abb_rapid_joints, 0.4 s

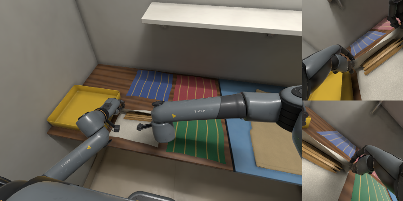R joints 76 32 -93 108 -163 80 -73, 503 39 60, 31 1 -95, 95 3 31, 0, tips 21 50 120, 25 65 123, 6 43 122, -14 43 56. L joints -20 39 -21 126 -9 -42 46, 484 250 59, 34 -3 -94, -94 3 -34, 0, tips 19 -58 118, 26 -71 124, 6 -37 119, -14 -42 56. Torso joints 677. Base. Head 11 50. Camera 125 15 627, 62 13 -77, 20 -98 0
T_ROB_R: MoveAbsJ [75.7,32.3,-92.9,107.8,-162.8,80.4,-73.3], vmax, fine, tool0;
T_ROB_R: g_MoveTo 0.0;
T_ROB_R: Set_thumb [20.7,50.5,120.4];
T_ROB_R: Set_index [25.2,65.0,123.3];
T_ROB_R: Set_middle [5.6,43.2,122.4];
T_ROB_R: Set_ring [-13.6,43.3,56.0];
T_ROB_L: MoveAbsJ [-20.0,39.3,-21.0,125.8,-8.8,-42.1,45.7], vmax, fine, tool0;
T_ROB_L: g_MoveTo 0.0;
T_ROB_L: Set_thumb [18.7,-58.3,118.2];
T_ROB_L: Set_index [25.8,-71.3,124.2];
T_ROB_L: Set_middle [5.6,-37.0,119.0];
T_ROB_L: Set_ring [-13.5,-42.4,56.3];
Set_torso [677.3];
Set_base [0.0,0.0,0.0];
Set_head [11.4,50.4];

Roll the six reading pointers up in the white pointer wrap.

T_ROB_R: MoveAbsJ [79.3,29.4,-98.7,108.5,-163.4,82.5,-66.6], vmax, fine, tool0;
T_ROB_R: Set_thumb [20.1,66.0,112.2];
T_ROB_R: Set_index [25.0,57.0,121.1];
T_ROB_R: Set_middle [5.6,35.4,116.6];
T_ROB_R: Set_ring [-13.4,43.4,56.1];
T_ROB_L: MoveAbsJ [-24.2,36.9,-20.4,125.3,-13.5,-37.2,46.2], vmax, fine, tool0;
T_ROB_L: Set_thumb [20.1,-67.8,112.9];
T_ROB_L: Set_index [24.8,-61.3,122.0];
T_ROB_L: Set_middle [5.6,-35.8,118.2];
T_ROB_L: Set_ring [-13.4,-42.4,56.2];
Set_base [-0.1,0.0,0.0];
